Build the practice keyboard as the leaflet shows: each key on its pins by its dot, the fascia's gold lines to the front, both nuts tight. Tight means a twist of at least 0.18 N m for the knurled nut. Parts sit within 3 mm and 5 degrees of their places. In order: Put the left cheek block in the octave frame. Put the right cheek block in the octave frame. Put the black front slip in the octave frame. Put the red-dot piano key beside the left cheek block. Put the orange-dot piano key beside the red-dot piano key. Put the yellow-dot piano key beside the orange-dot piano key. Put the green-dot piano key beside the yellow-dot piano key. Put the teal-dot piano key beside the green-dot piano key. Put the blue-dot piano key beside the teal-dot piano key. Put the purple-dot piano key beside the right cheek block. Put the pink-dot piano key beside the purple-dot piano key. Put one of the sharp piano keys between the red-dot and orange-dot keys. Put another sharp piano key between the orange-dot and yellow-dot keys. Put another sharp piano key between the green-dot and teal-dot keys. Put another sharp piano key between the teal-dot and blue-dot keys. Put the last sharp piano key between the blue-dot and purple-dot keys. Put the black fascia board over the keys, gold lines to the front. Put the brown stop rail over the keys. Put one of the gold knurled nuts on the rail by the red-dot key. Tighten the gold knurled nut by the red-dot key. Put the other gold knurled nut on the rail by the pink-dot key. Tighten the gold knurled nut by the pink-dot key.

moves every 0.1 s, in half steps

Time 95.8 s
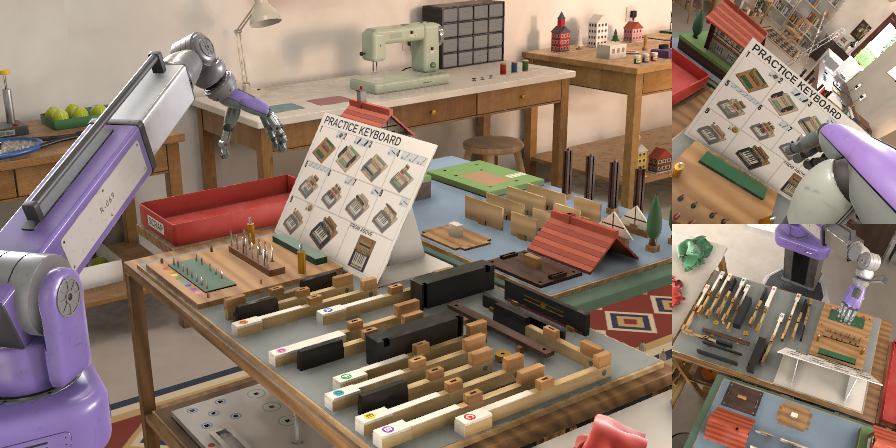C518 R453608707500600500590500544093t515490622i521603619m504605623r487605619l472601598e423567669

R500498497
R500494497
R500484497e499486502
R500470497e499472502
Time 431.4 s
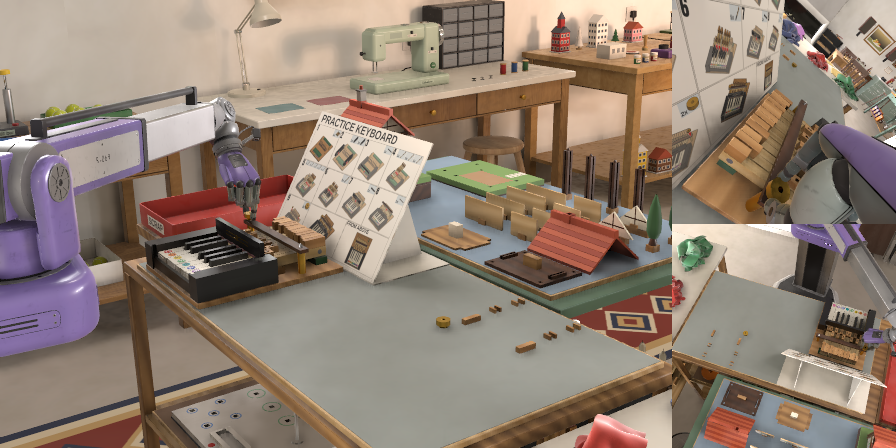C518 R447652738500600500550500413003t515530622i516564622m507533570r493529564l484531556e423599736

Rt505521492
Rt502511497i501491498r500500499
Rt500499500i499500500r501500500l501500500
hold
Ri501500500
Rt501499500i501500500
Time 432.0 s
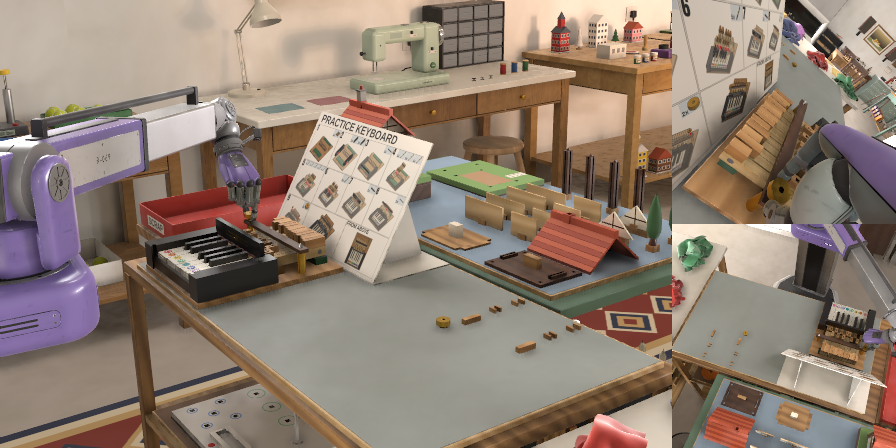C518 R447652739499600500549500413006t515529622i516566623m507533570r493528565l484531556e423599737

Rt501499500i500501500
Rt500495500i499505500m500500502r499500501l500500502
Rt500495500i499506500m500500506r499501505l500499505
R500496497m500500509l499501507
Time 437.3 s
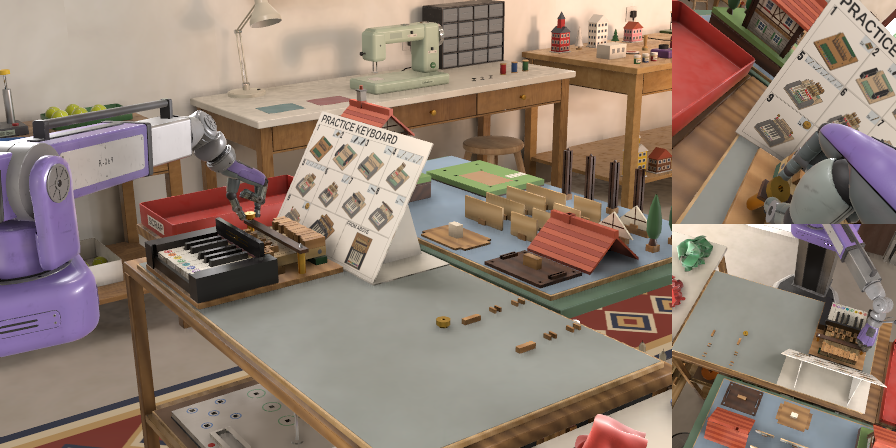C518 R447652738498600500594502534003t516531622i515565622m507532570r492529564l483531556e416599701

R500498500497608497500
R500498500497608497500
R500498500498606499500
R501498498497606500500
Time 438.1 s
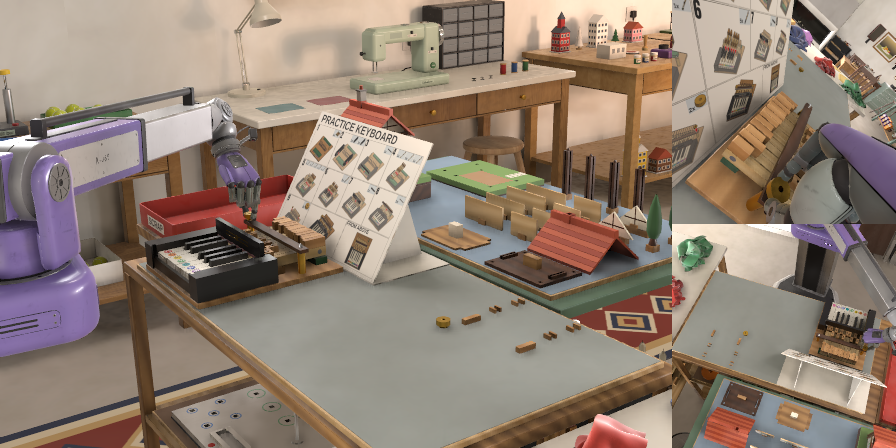C518 R446652739500600500555500417003t516531622i515564622m507532570r492529564l483531556e422600736

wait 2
Rt502514496i502486497r500500499
Rt500502500i500498500r500500499l501500500
Rt500499500i500501500r499500500l499500500
Rr499500500l499500500
Rt500500499i500501500r500500499l500500501
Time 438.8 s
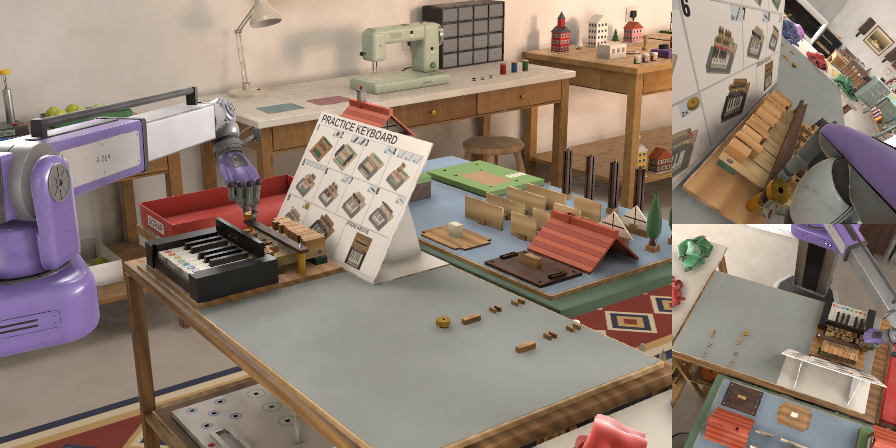C518 R447652738500600499550499413006t515528622i515566623m507532570r492529564l482531556e423600737

Rt500500499i500501500r501500500l501500500
Rt500497500i500504500
Rt501496500i500505500
Ri500503500
Rt500497500m500500506r499500503l500500502
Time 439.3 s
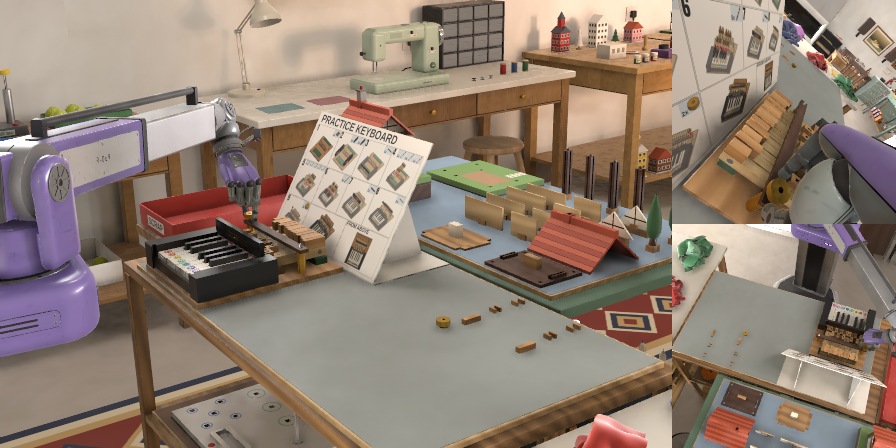C518 R447652739500600499550499413012t516525622i515570623m507533570r493529564l483531556e423600737

Rm500500509r499501510l500500509
Ri500501500m500502509l500501511
R500498497502484501500m500501505r499501506l500501507
R500494497502438501500m500501503r500501503
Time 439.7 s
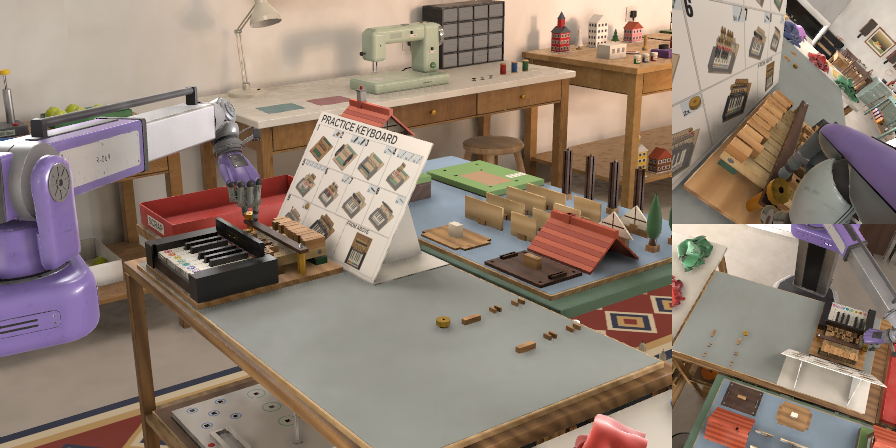C518 R447652739500600499551500414014t515523622i515571623m507533578r492530573l482531565e422599736

R500492497502400501500m500501503r500501503l500501502
R498492496501384498500m500501503r500501503
R500496497501382498500m500501503r500501503l500501505
R500498497501380498500m499501503
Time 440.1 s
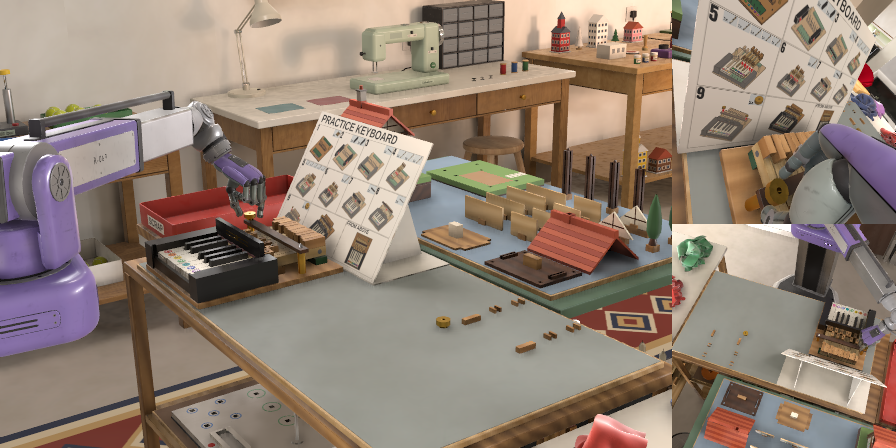C518 R447651739499600499598501479015t515523622i515571623m507534582r492531577l482532568e413598717

R500498497503382500500m499501503l500500502
R500496497504382501500m500501503l500500501
R500496497504384501500m500501503
R501496496504388501500m500501502
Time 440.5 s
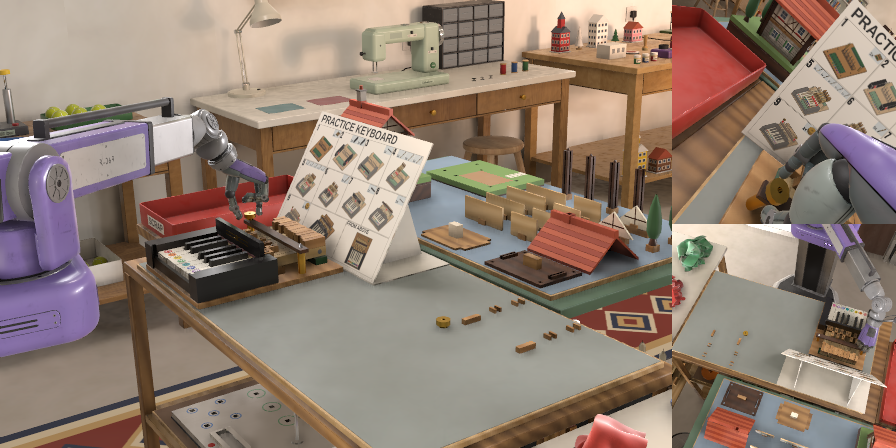C518 R446651739499600498580502560015t515523622i515571623m506535586r492532578l482532570e419598696

R503498497504390501500
R503496497504392501500
R504496498503394503500
R504496498503390503500
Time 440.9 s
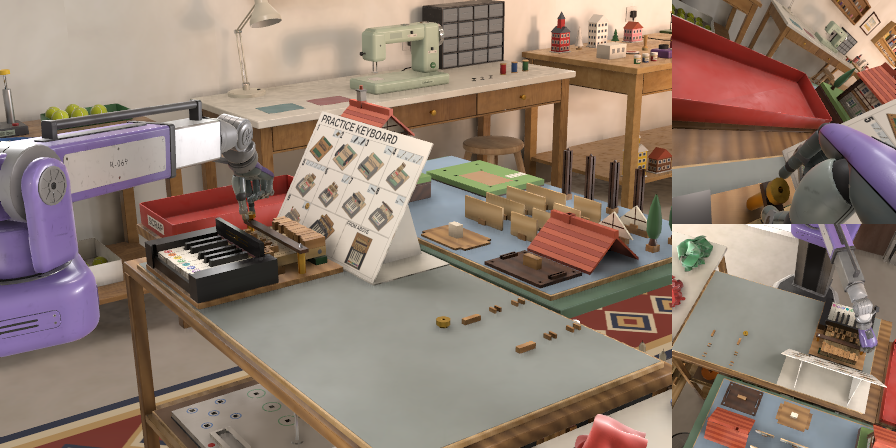C518 R446652738500600498522502597015t515523622i515571623m506536587r492532578l482532570e435598688

R501496498503384503500
R501496498503382503500
R501496498500382503500
R501498498499382504500
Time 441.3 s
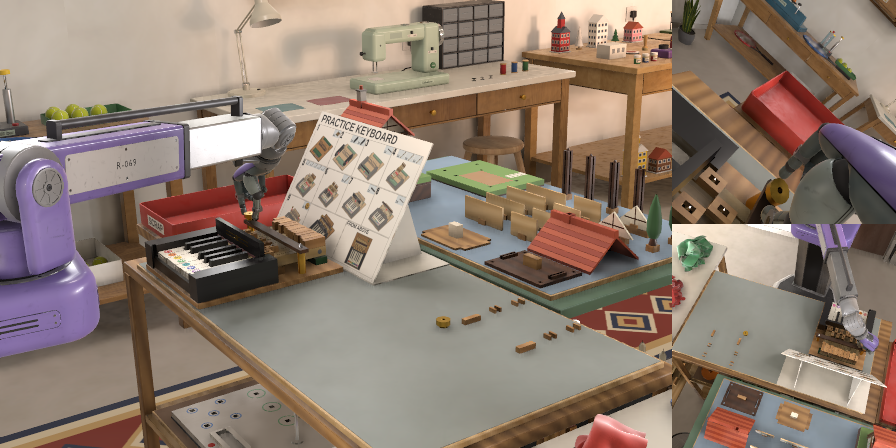C518 R446651738501600500433501575015t515523622i515571623m506536587r492532578l482532570e454598698

R503498500499382504500
R503500500500380503500
R501502498499386502500t500502500
R501500498497424503500t500505500i500497500
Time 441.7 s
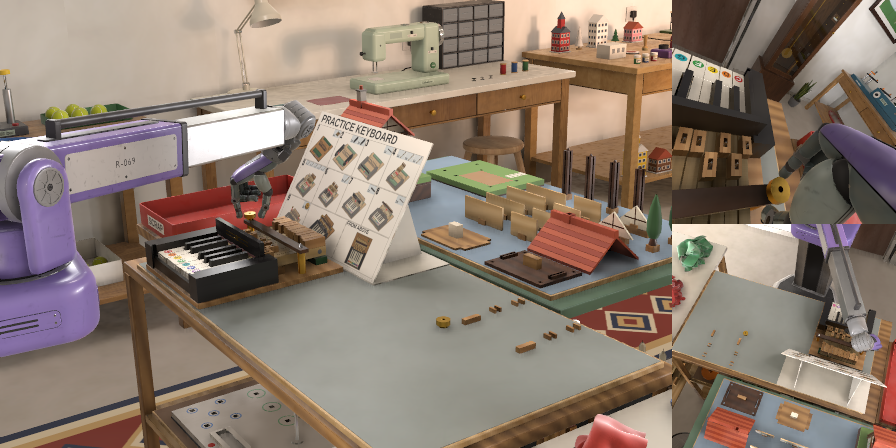C518 R447652738501600501400501498015t515523622i515571623m506536587r492532578l482532570e462599720

R498498499
R500498497497494500500t500505500i500496500
Rt500504500i500496500
R500498497500500500500t500504500i500496500
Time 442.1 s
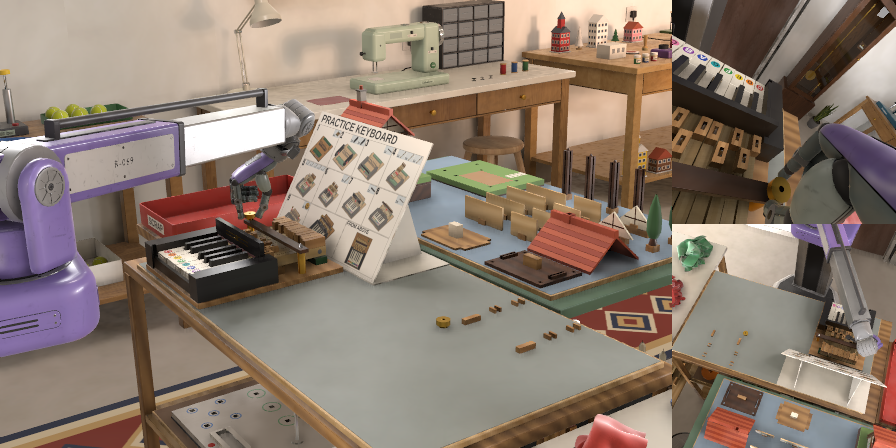C518 R447652738500600500401500485008t515529622i515568623m506536587r492532578l482532570e462600724

Rt500501500i500498500
Rt500507498i501492499m500500499r500499499
Rt501516494i502484496m500498496r500499496l501499497
Rt502522491i503477494
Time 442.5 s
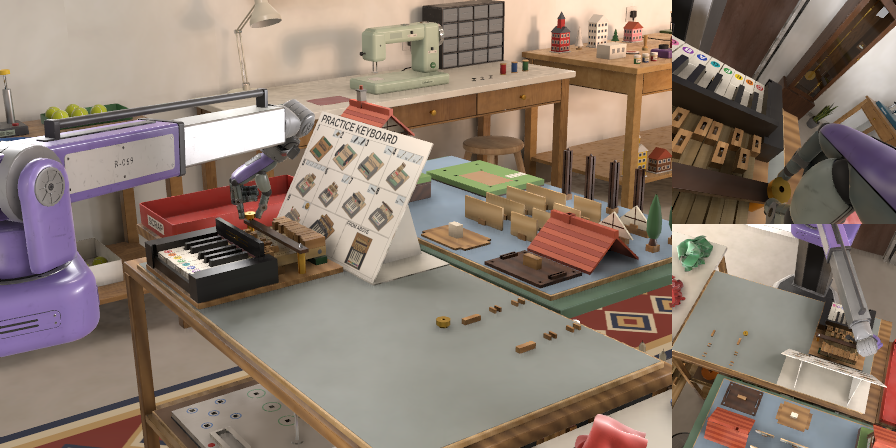C518 R447652738500600500401500485005t515530622i515566623m506536586r492531577l482532570e462600724

R498496499500502500500m500498496r500499496l502499496
R498496499500520500500i504478494m500498496r500499496l502500496
R500496497500542500500m500498496r500499496l502500496
R500496497501570498500t502522491m500499496r500499496l501499496
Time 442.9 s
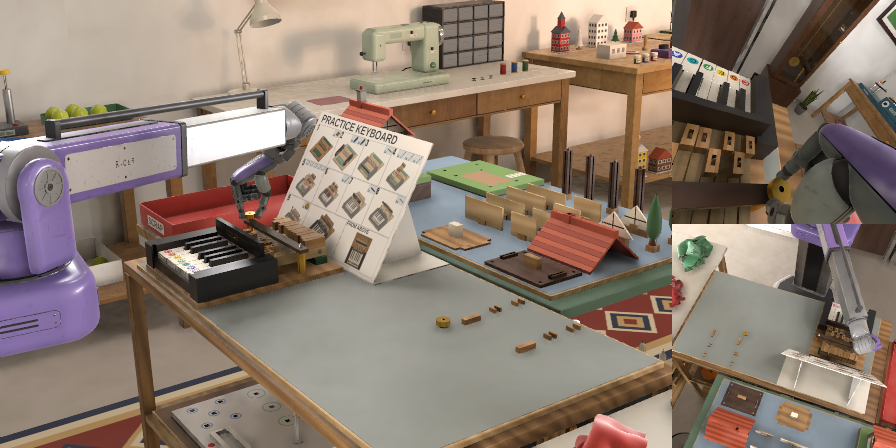C518 R447652738500600499400500507002t514531621i517564623m506533580r492530572l484531563e462600720

R500498497501594498500t504521492m501499496r500499496l500499496
R500498497500604500500m501499496r500499496l500499496
R500496497500606500500t506521491m500499496r500499496
R500498497501608498500m500499496r500499496l501500498
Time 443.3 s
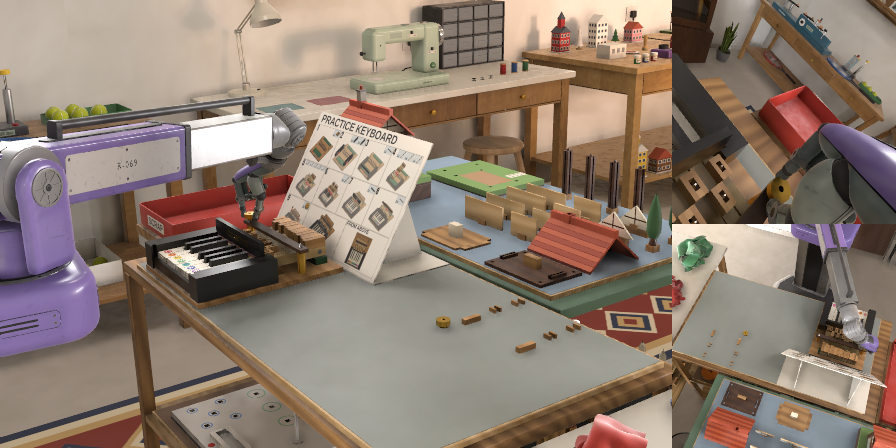C518 R447652738499600498433501574001t514531621i518565623m507532575r492528568l483530559e457599702

R500498497503606497500m500500497r500500496
R500496497503606497500
R500498497501608498500m500501498r500500497l500501499
R500498497500608497500
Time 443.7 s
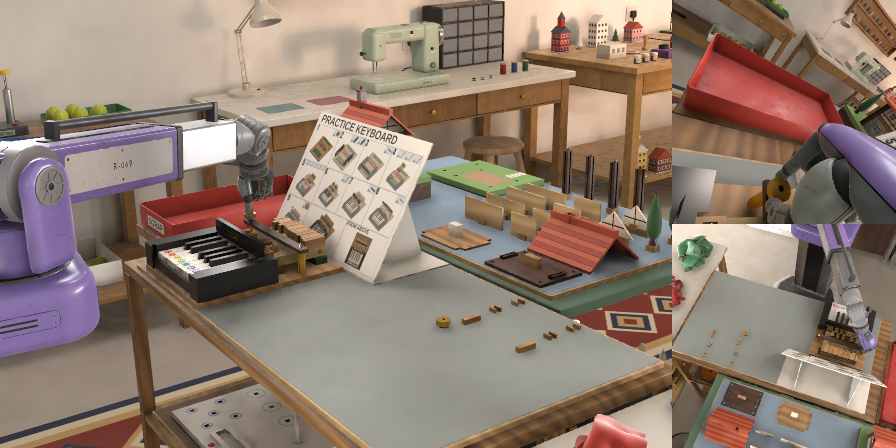C518 R447652738498600499506501600002t515532621i518565623m507532572r492528565l484530557e441599689

R498496499501606496500
R498496499501606496500t506521492m500500498r499501498
R498498499500606497500
R498498499498608496500
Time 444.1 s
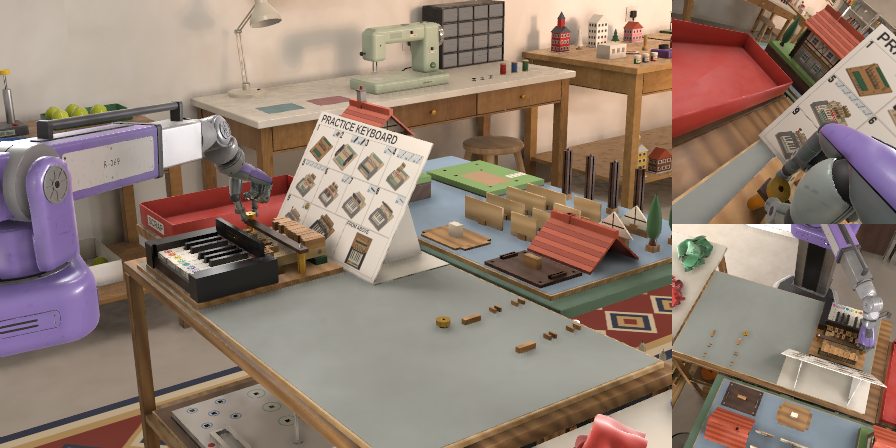C518 R447653738498600500575502567002t516531621i518565623m507532570r492529564l483531556e423599692

R498496499498606496500
R500496500498608496500
R500498500497608497500
R500498500497606497500
